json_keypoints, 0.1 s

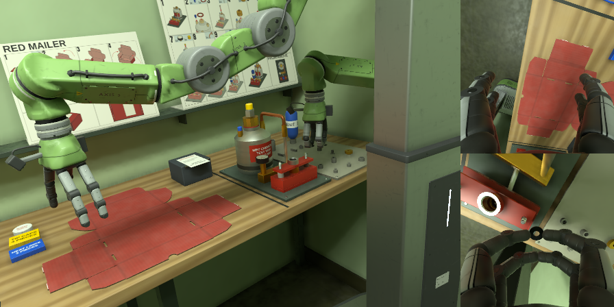R 228 57 102, 1 0 -100, 65 -76 1, 16, tips 19 -16 131, 18 15 131, -18 7 130, -18 -6 130. L 72 763 180, 0 0 -100, 92 40 0, 126, tips 18 74 147, 18 -74 147, -18 -74 147, -18 74 147. Base. Camera -633 701 458, 88 -35 -31, -41 -91 -12
{"right": {"points": [226.7, 57.3, 222.3, 216.5, 70.6, 102.1, 239.7, 43.5, 102.4], "thumb": [18.8, -16.4, 130.8], "index": [18.4, 15.3, 130.9], "middle": [-18.4, 6.7, 129.6], "ring": [-18.4, -5.5, 129.7]}, "left": {"points": [72.0, 763.2, 299.6, 139.1, 792.0, 179.6, 5.0, 734.0, 179.6], "thumb": [18.4, 74.0, 146.6], "index": [18.4, -74.1, 146.5], "middle": [-18.4, -74.1, 146.5], "ring": [-18.4, 74.1, 146.5]}, "base": [0.0, 0.0, 0.000]}

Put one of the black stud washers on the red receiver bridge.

{"right": {"points": [224.3, 77.6, 217.8, 216.7, 84.1, 97.7, 232.7, 70.5, 97.8], "thumb": [18.8, -12.4, 128.8], "index": [18.4, 8.1, 127.4], "middle": [-18.4, 3.6, 127.8], "ring": [-18.4, -1.3, 127.5]}, "left": {"points": [72.6, 764.1, 299.0, 139.7, 792.9, 178.9, 5.6, 735.0, 179.0]}}
